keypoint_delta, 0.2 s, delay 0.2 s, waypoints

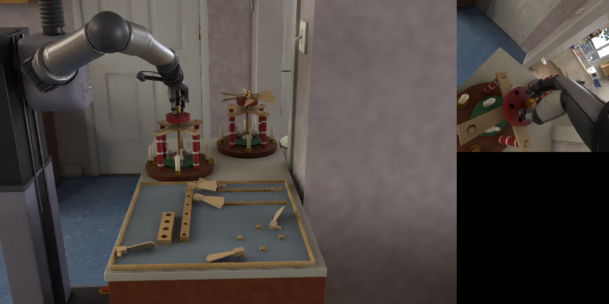R -164 395 1432, 0 100 2, 27 -2 96, 30, tips 13 18 104, 20 61 105, 5 61 105, -8 34 54. Base. Camera 598, 0 35 94, 100 1 0

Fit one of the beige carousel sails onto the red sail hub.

R499462501503499503499499495t500502500i499499500m500499500r500500501 B500500500
